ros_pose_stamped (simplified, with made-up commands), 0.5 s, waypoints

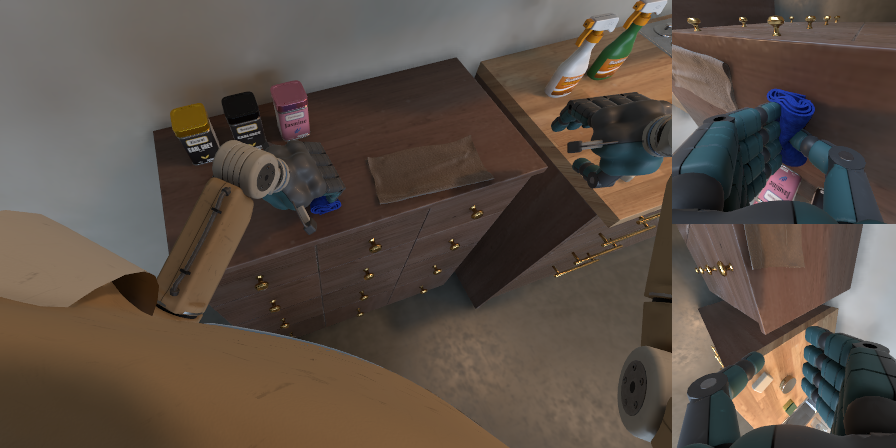R 716 -214 1095, 60 21 -77, 65 43 63, 57, tips 0 -43 181, 43 40 184, 14 40 184, -14 40 184, -43 40 184. L 464 264 991, 58 -9 -81, -61 61 -50, 10, tips 0 22 179, 43 -14 183, 14 -14 183, -14 -14 183, -43 -14 183. Camera 77 28 1613, 44 21 -87, 43 -90 0
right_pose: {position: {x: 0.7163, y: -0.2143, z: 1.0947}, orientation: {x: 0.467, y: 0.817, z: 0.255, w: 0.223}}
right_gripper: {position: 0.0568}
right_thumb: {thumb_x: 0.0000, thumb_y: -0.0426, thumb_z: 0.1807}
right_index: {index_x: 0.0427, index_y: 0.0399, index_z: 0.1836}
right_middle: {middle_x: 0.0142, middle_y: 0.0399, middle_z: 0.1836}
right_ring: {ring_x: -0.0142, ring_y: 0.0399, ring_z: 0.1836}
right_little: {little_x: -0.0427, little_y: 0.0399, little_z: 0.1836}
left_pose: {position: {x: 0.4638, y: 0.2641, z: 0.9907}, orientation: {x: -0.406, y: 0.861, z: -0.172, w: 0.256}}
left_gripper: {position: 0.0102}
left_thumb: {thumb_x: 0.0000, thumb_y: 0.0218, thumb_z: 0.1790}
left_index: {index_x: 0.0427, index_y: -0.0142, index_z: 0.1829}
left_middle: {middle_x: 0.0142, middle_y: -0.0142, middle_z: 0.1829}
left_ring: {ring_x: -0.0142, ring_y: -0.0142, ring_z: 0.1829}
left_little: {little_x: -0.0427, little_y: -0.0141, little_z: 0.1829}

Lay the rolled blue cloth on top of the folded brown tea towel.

right_pose: {position: {x: 0.7167, y: -0.2139, z: 1.0947}, orientation: {x: 0.467, y: 0.817, z: 0.255, w: 0.223}}
right_gripper: {position: 0.0576}
right_thumb: {thumb_x: 0.0000, thumb_y: -0.0432, thumb_z: 0.1807}
right_index: {index_x: 0.0427, index_y: 0.0400, index_z: 0.1836}
right_middle: {middle_x: 0.0142, middle_y: 0.0400, middle_z: 0.1836}
right_ring: {ring_x: -0.0142, ring_y: 0.0400, ring_z: 0.1836}
right_little: {little_x: -0.0427, little_y: 0.0400, little_z: 0.1836}
left_pose: {position: {x: 0.4779, y: 0.2512, z: 1.0829}, orientation: {x: -0.340, y: 0.890, z: -0.188, w: 0.241}}
left_gripper: {position: 0.0000}
left_thumb: {thumb_x: 0.0000, thumb_y: 0.0122, thumb_z: 0.1755}
left_index: {index_x: 0.0427, index_y: -0.0100, index_z: 0.1816}
left_middle: {middle_x: 0.0142, middle_y: -0.0100, middle_z: 0.1816}
left_ring: {ring_x: -0.0142, ring_y: -0.0100, ring_z: 0.1816}
left_little: {little_x: -0.0427, little_y: -0.0100, little_z: 0.1816}
